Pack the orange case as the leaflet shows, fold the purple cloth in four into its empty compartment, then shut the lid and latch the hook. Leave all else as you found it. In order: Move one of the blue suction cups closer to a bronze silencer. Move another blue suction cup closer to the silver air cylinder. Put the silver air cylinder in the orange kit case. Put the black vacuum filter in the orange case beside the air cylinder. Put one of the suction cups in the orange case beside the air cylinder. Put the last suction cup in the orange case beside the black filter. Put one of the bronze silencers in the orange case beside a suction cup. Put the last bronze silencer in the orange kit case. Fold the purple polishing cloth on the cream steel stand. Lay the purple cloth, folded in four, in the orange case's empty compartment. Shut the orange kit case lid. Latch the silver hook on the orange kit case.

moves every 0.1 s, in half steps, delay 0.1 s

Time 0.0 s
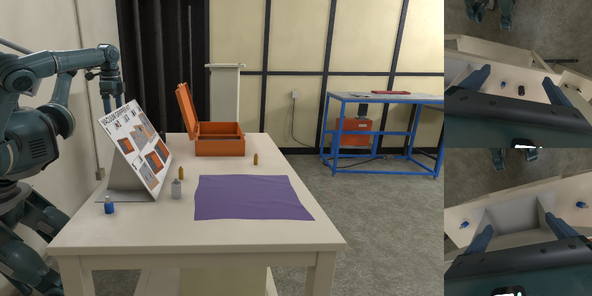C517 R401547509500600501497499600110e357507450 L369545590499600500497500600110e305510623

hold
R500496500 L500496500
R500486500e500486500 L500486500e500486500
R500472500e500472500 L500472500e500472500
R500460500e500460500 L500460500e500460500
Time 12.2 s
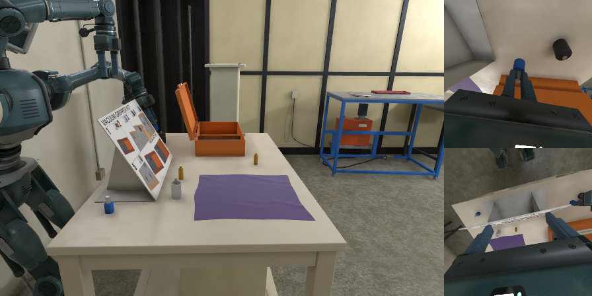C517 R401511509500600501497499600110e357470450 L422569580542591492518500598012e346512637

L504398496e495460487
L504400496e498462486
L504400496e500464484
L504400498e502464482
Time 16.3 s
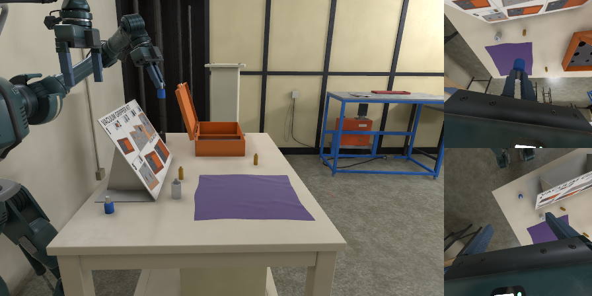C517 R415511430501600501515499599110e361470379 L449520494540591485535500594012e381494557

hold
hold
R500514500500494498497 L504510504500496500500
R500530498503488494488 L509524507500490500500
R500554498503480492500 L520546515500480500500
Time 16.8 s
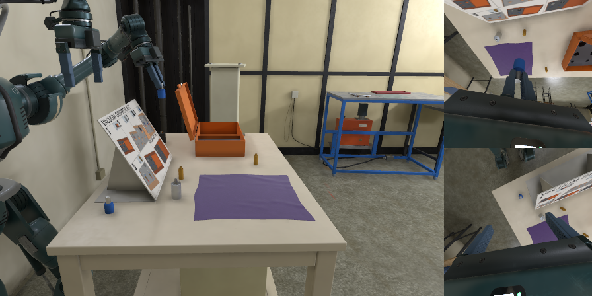C517 R415511430501600501513499599107e361470379 L449521495540591486534500594012e381494557

R502574498505472489490 L526562519500472500500
R502588498506466487500e503520454 L531574524500466500500
R500590496506464485490e503520456 L533578526500464500500
R500592498506464485500e507526459 L533580526500462500500
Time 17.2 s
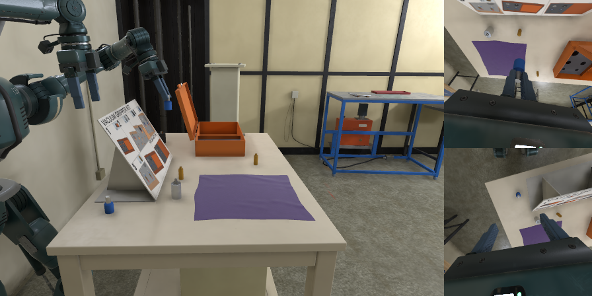C517 R415526429509600505494496600088e362474370 L454533498542591494516500599012e383498558

R500590498506464485490e511530459 L533580526500462500500
R500590498506464485500e514534463 L533580526500464500500
R500590498506464487489e514534465 L533578526500464500500
R500590500506464487500e518538470 L531580526500464500500
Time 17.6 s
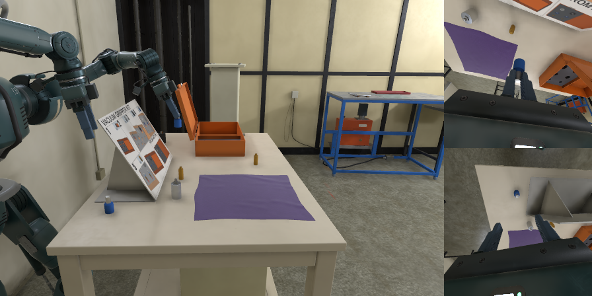C517 R415545429518598512468494594070e364480362 L461550504542591505489500599012e387501556

R500590500506466485490e517538472 L531580526500464500500
R500590500506466485500e517540474 L531580526500464498500
R498590500506464485490e519542478 L531578526500464498500
R498586498506464487500e520544480 L531580524500464500500
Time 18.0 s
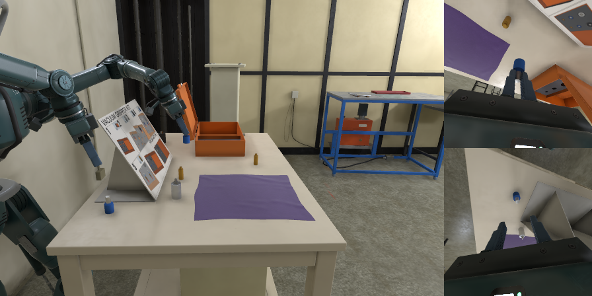C517 R415567429525594522441496581047e369490355 L469569510539591517460500591012e394508551

R498580498506468487496e520544484 L531578524498464500500
R500562500505476491500e515534490 L527578523500466500500
R498540502503484494500 L522572521500472500500
R500518500502492496500 L513560512500484498500
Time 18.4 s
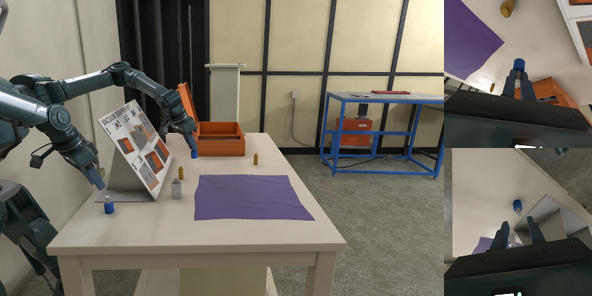C517 R415582429527591531425499567038e372497352 L475586515533591526438499578012e401515544

L505548505500494498500
L500532500
L500520500
L500510500
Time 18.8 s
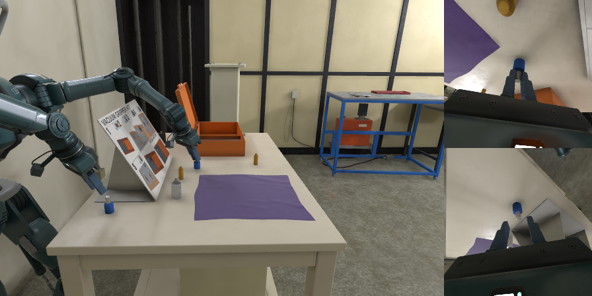C517 R415583429527591533424500565038e372498352 L476595516532590528434500575012e402519543

hold
hold
R505512505
R509524511
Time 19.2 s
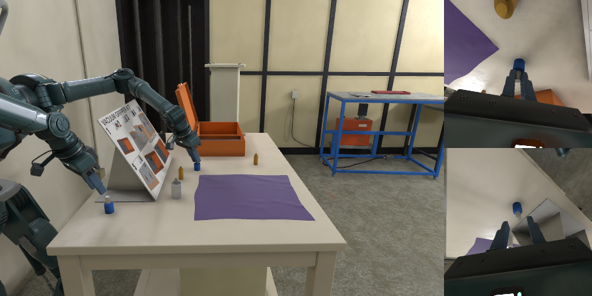C517 R415583429527591532424500565038e372498352 L476596516532590528434500575012e403519543

R512538518
R514544520
R514540516
R511530511
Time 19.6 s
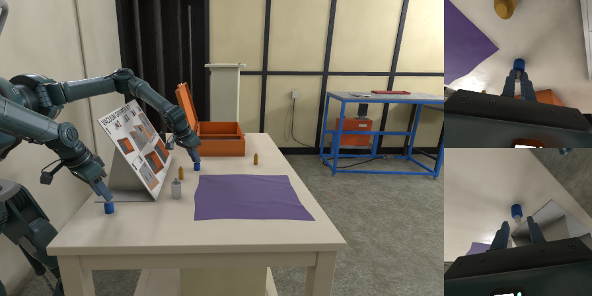C517 R418591433527591532424500565038e377502356 L476596516532590528434500575012e403519543

R505516505
hold
R500500500
R500500500500500500462
hold
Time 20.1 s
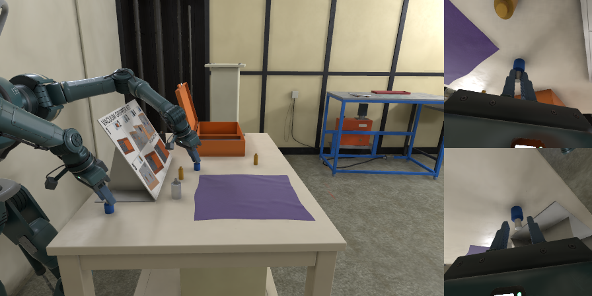C517 R419594434527591532424500565038e380504358 L476596516532590528434500575012e403519543

hold
hold
hold
hold
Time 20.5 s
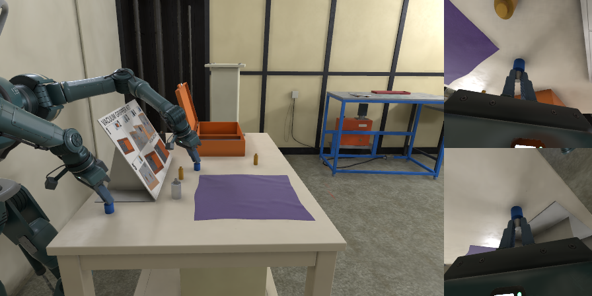C517 R419594433527591532424500565013e380504358 L476596516532590528434500575012e403519543

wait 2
R500488500 L500500500500500500514
R504476500500502500500 L500498500
R528472499500510500500e497482510 L500488500
R557476499500518500500 L500470500
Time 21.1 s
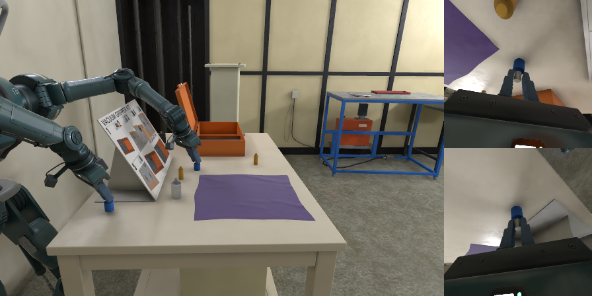C517 R419592433527591532424500565013e379503358 L476596516532590528434500575023e403519543

R585482500498528500500 L498444498
R601492498498536498500 L496418496
R611494499500538498500 L492402503
R611496497500538498500 L486394512
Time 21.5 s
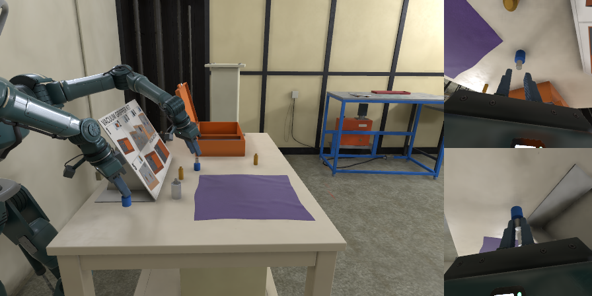C517 R435588433533591526438500579013e382503363 L476585515532590528434500575026e401514544

R611494497500538498500e530522556 L484392520500500498500
R609494499500538498500e529526562 L481394524502502498500
R603498498500536498500e529536564 L481394528502502498500
R591506497500532498500e525542561 L481396528502502498500
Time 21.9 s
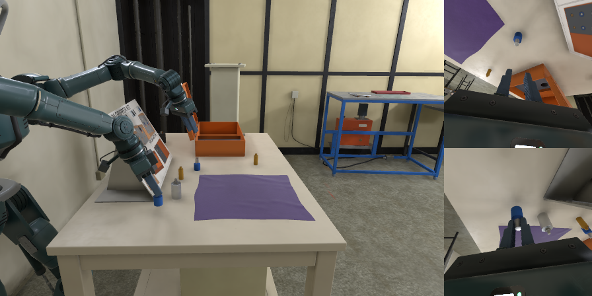C517 R458587432539591516462500592013e388509375 L473562519533590528435501576026e395505549

R559520499500520498500 L483394528
R524534499 L483394528502502498500
R506532499 L481394526
R500522498 L481394528502502498500
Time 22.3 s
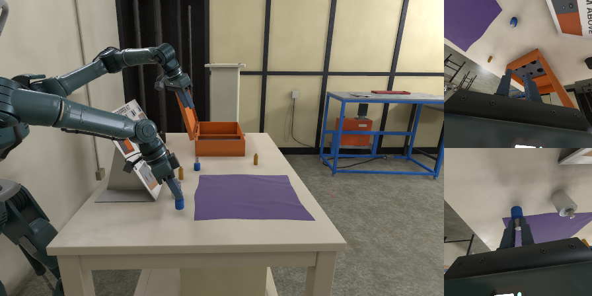C517 R471592431541591510476500597013e393518384 L468537526535589529436500577026e387497553

R500512500 L478396532502502498500
L475402537502502498505e471466503
L466416552502502498500
L454434569502502498507
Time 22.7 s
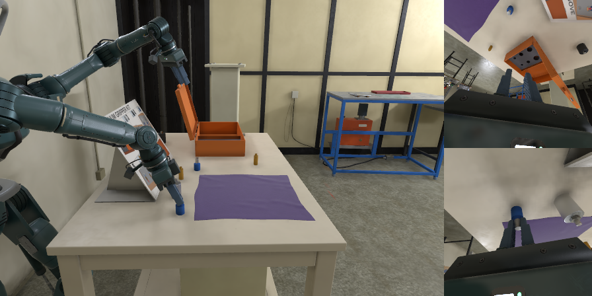C517 R471595431541591510476500597013e393518384 L464516533537588529437501578031e381491554

L444464584502502498500
L441484590502500498506
L439496591502500498500
L439500591502502498507
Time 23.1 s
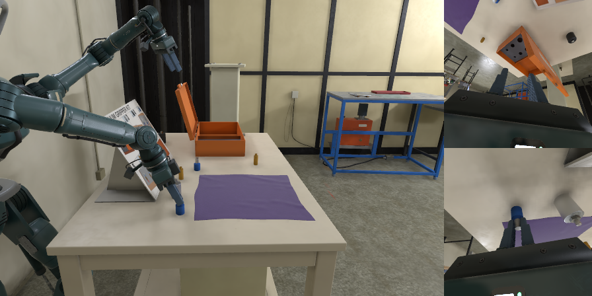C517 R471595431541591510476500597013e393518384 L452508551539587530438501579044e370496567

L437502591502502498500
L437502593502500498506
L439502591502502498500
L439508589502502498505
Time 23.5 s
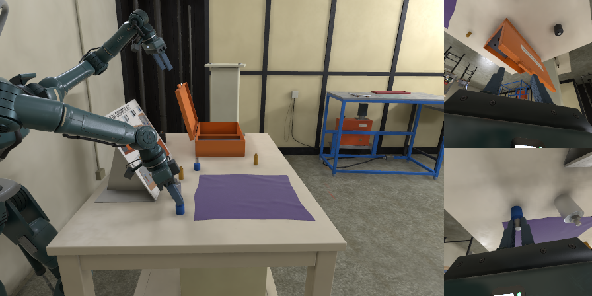C517 R471594431541591510476500597013e393518384 L439509570541586530439501580057e359507577

L442528584
L449550576502500498500
L460574562502502498500
L471592545502502498500
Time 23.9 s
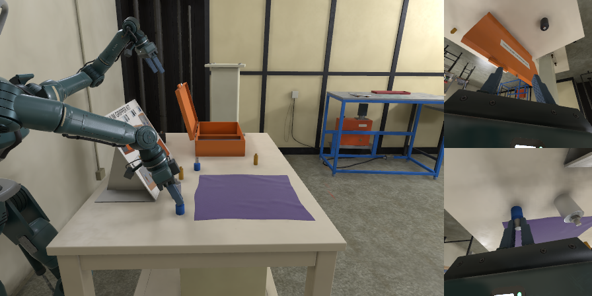C517 R471594431541591510476500597013e393518384 L429514586542585531440501580062e353519582

L478602534e456588511
L483606528502500498500e451580504
L483606526502502498500
L483606524502502498500
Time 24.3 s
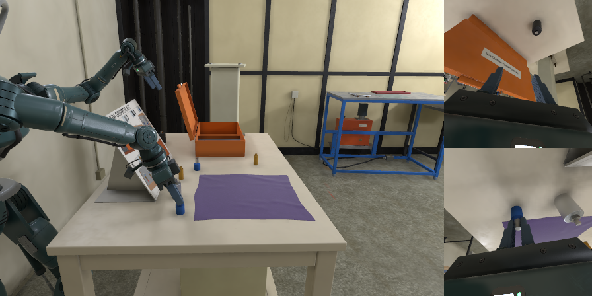C517 R471595431541591510476500597013e393518384 L423538595544584531442501581062e341542585

L483606524502502498500
L483608524e445562485
L483606526502502498500e452562480
L485604526e450556478
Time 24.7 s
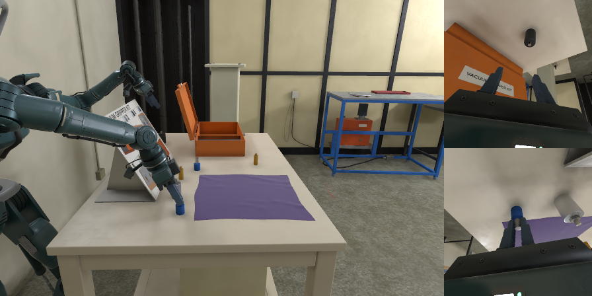C517 R471594431541591510476500597013e393518384 L420560600546583532443500582062e329556582

L485598524502502498500e454544478
L485588520e460532481
L488566515e472524485
L493542509500500498500e483516490
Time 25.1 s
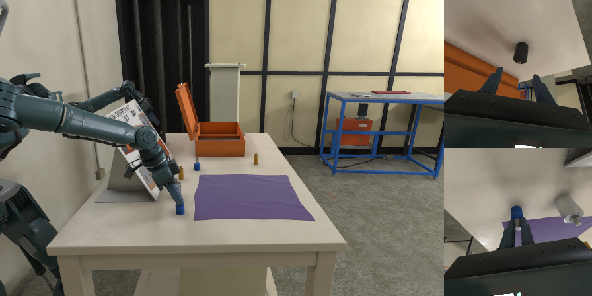C517 R471594431541591510476500597013e393518384 L417580605547582532444500583062e321563578

L498518504
hold
hold
hold
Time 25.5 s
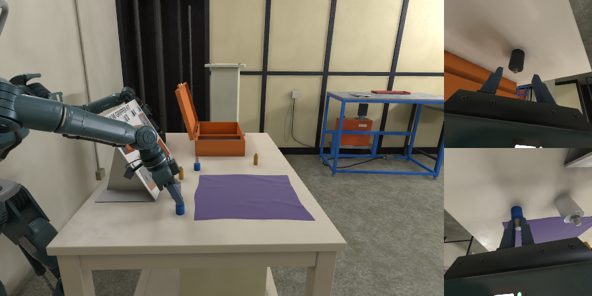C517 R471594431541591510476500597013e393518384 L416584605548582532444500583062e320564578

R500500500500502500513
hold
hold
hold
R500498500
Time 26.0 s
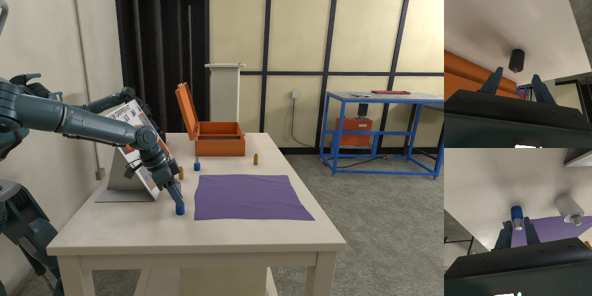C517 R471594431541591510477500597026e393518384 L416584605548582532444500583062e320564578

R500486500
R500470500
R496444498
R492426501500498500507
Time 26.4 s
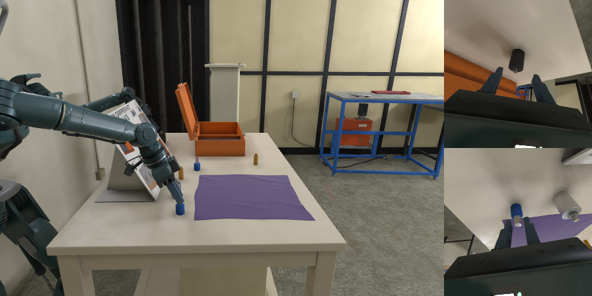C517 R471590431541591510477500597026e392515383 L416584605548582532444500583062e320564578

R482436518502488496500
R474464535503476492511
R468494547505468491500
R465510554507466489509e495494487
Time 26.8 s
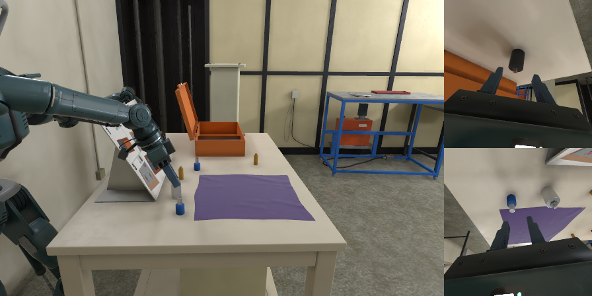C517 R467579436543589516466500594041e390509379 L416584605548582532444500583062e320564578

R465520556508464487500
R465518554506464487505
R471516545505472491500
R478510532505480493500
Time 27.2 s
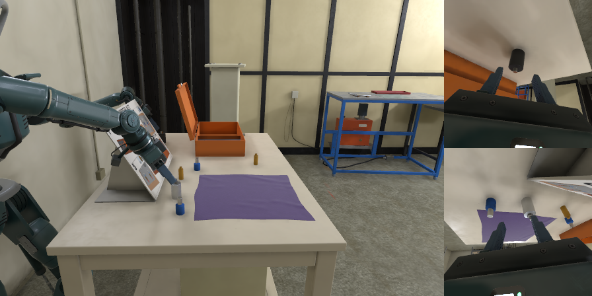C517 R460582448545583531443500582055e390510378 L416584605548582532444500583062e320564578

R488506517502488496500
hold
hold
hold
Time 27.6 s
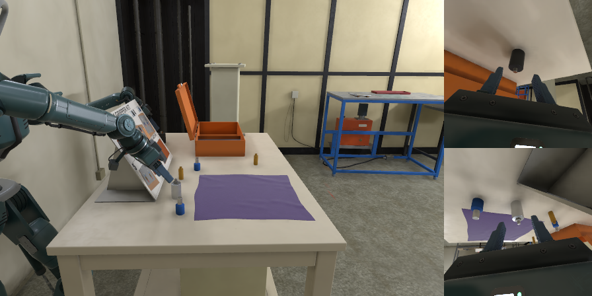C517 R458583451545582536438500578055e390511377 L416584605548582532444500583062e320564578

R506506503 L506512503
R511512507 L514524504
R518524514 L523538507e505476511
R524530519 L527542509e504462517
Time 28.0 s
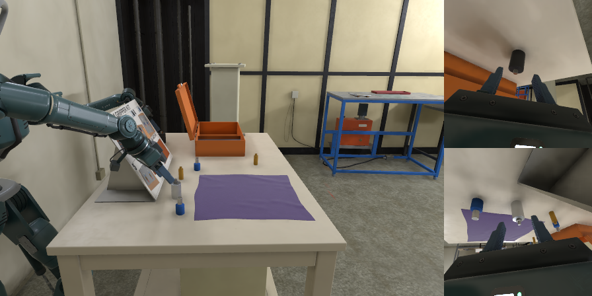C517 R459585451545582536438500578055e390512378 L417586606548582532444500583062e320564578

R524534519 L523538511e506460517
R520530516 L517528510e507468513
R515522512 L507514505
R509516509 L502504502
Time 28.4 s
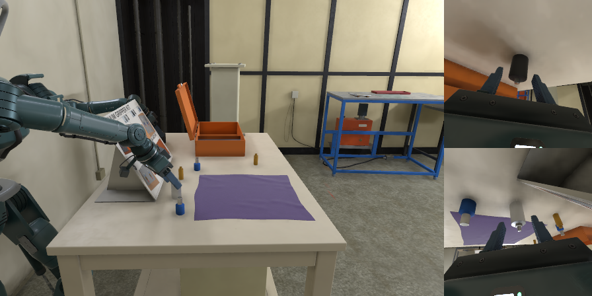C517 R464591455545582535438500578055e393519384 L422594608547582532444500583062e322556581

R505508505
L500500500
R500500500
R500500500500500500460 L500500500500500500460
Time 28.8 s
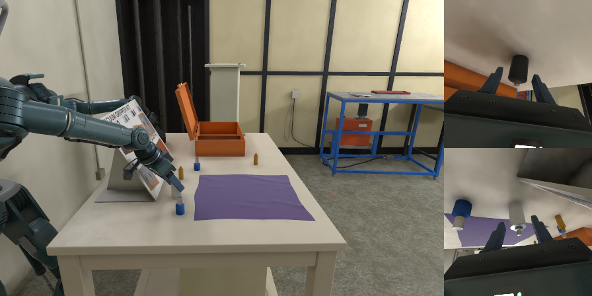C517 R466593456545582536438500578055e393521386 L422594608548582532444500583062e322555581

R500500500500500500460 L500500500500500500460
R500500500500500500460 L500500500500500500460
R500500500500500500460 L500500500500500500460
R500500500500500500464 L500500500500500500460
